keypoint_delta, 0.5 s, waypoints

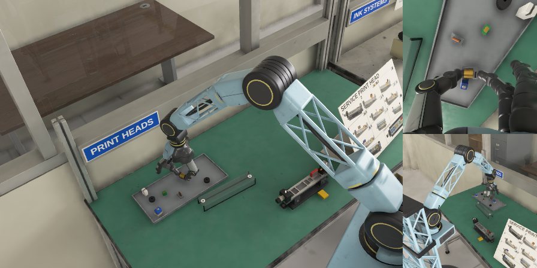R -181 1230 1095, -2 100 2, -86 -3 51, 31, tips 0 -28 175, 30 96 176, 0 26 177, -30 96 176. Base. Camera 1279, -6 68 73, 100 8 0

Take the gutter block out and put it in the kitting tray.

R504486500487500506513500494t500514495i500499500m500479492r500500500 B499500500
